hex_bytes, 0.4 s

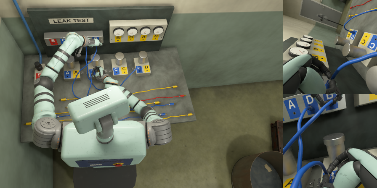R -147 1273 722, -83 54 17, 20 -1 98, 1, tips 17 26 90, 16 44 92, 6 37 56. L -118 1135 834, 10 88 46, -97 20 -16, 0, tips 16 -28 90, 16 -44 92, 6 -38 53. Base. Camera 1340, 13 90 41, 99 -14 0

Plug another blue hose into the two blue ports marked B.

84D7EE7E2800800800FFF80080080080080080080180E7E38067FE7F0800800800FFF800800800800800800800800800800800800
